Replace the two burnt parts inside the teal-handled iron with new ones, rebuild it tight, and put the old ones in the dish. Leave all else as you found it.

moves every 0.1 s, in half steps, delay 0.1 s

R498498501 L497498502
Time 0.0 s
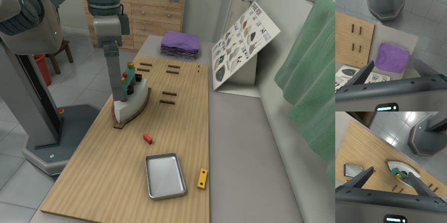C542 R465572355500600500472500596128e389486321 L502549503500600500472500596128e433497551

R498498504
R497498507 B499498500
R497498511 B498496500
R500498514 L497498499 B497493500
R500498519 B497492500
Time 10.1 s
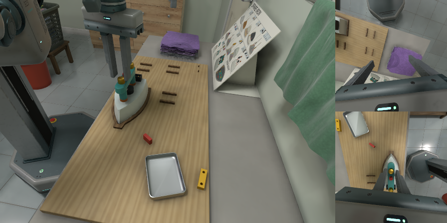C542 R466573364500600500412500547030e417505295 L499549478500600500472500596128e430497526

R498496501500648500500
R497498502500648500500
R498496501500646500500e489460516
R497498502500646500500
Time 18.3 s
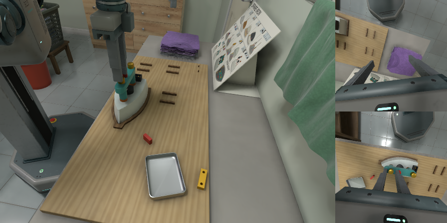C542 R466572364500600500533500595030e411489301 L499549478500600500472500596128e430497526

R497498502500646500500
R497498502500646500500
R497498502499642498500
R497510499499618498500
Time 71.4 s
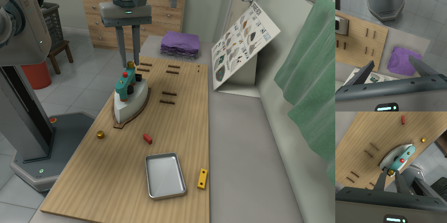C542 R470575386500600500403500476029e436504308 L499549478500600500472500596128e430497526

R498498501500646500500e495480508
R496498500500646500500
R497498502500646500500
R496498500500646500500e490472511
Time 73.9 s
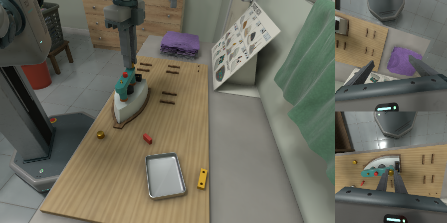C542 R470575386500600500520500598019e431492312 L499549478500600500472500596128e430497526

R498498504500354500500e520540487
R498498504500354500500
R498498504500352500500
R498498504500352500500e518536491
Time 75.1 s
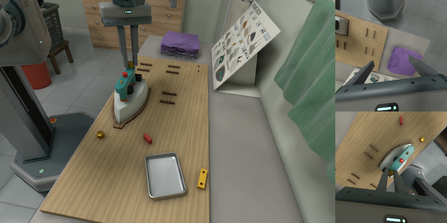C542 R470575386500600499418500443019e438506308 L499549478500600500472500596128e430497526

R496498505501352502500
R496498505501352502500
R496498505501352502500
R496498505501352502500e511522498
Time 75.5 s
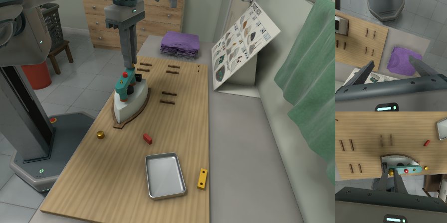C542 R470575386500600500493500400019e439510307 L499549478500600500472500596128e430497526

R495498503500352500500
R495498503500354500500
R497496502500384500500e509518499
R497494502
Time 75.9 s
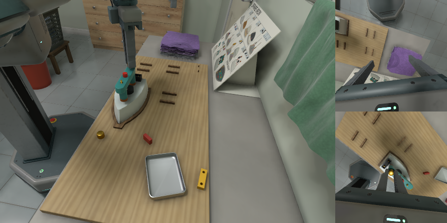C542 R470575386501600500556499417019e440512307 L499549478500600500472500596128e430497526

R497494502501468502500
R497494502
R497496502500496500500
hold
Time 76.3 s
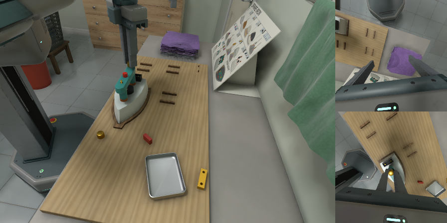C542 R470574386500600500567500426019e440513307 L499549478500600500472500596128e430497526

hold
R497478502
R498462508500506500500
R506466529500534500500
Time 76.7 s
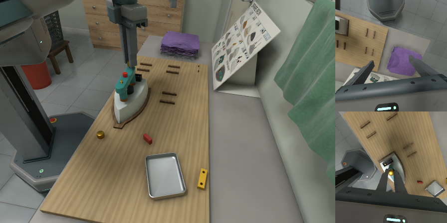C542 R470572386500600500567500426019e440512307 L499549478500600500472500596128e430497526

R517488553500568500500e532464548
R528524579500600500500e551464572
R536556596500620500500e563468586
R538580599500626500500e567476593
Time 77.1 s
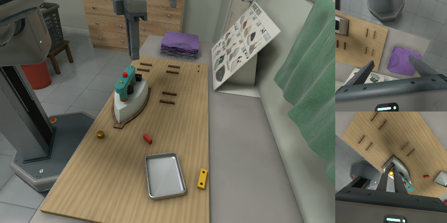C542 R474573396500600500530500404019e446506316 L499549478500600500472500596128e430497526

R536596596501624497500e568488594
R531608584501610497500
R525614571501592497500
R517606551502564499500
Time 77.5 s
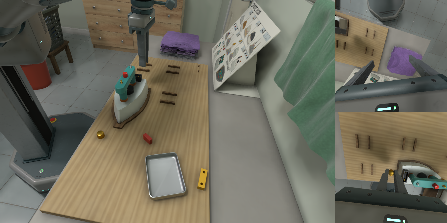C542 R479590410500600499468499405019e456505331 L499549478500600500472500596128e430496526

R509592530502538499500
R502568515
R498548504
R497532502e507502512
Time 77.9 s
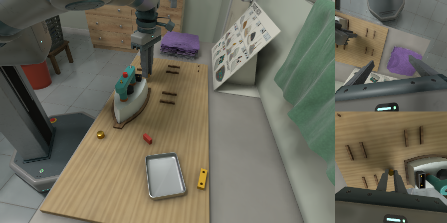C542 R481603414500600500453500412019e461508336 L499549478500600500472500596128e430496526

R498524501e504494514
Re501490513
hold
hold
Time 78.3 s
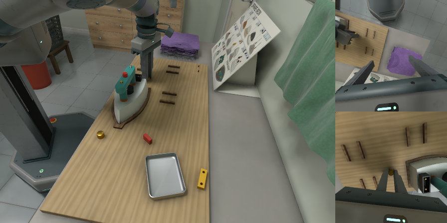C542 R481606414500600500453500412019e461507337 L499549478500600500472500596128e430497526

hold
R498500501500500500513
hold
hold
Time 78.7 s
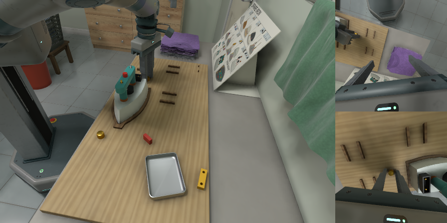C542 R481606414500600500453500412032e461507337 L499549478500600500472500596128e430497526

hold
R497494502
R498470501
R497442499500502500500
R496404493499508498500
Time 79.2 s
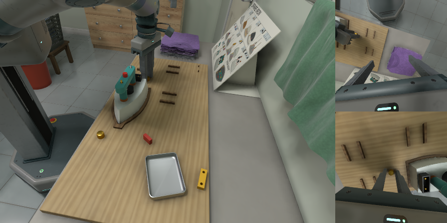C542 R481603414500600500453500412032e460505337 L499549478500600500472500596128e430497526

R489380483500516500513
R485370465500534500500e448452457
R478372445500550500500e437458440
R470388422500572500500
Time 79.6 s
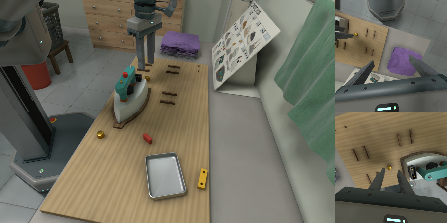C542 R479584409500600500440500420045e452498330 L499549478500600500472500596128e430497526

R465404402500588500500
R459426384500604500500
R456446376498612501500
R456468376498612501500e416528402
